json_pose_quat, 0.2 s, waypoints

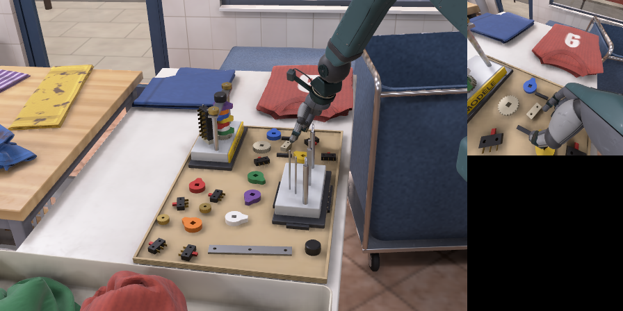R 190 -566 53, 55 0 -84, -62 -67 -41, 30, tips 15 16 124, 15 77 125, 6 44 74. Base. Camera 932 547 805, -38 -77 -52, -88 48 -5
{"arm": {"position": [0.190, -0.566, 0.053], "rotation": [0.117, -0.877, 0.386, -0.260], "gripper": 0.030, "thumb": [0.015, 0.016, 0.124], "index": [0.015, 0.077, 0.125], "middle": [0.006, 0.044, 0.074]}, "base": [0.000, 0.000, 0.000]}

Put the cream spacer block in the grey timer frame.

{"arm": {"position": [0.190, -0.563, 0.036], "rotation": [0.118, -0.877, 0.386, -0.260]}}
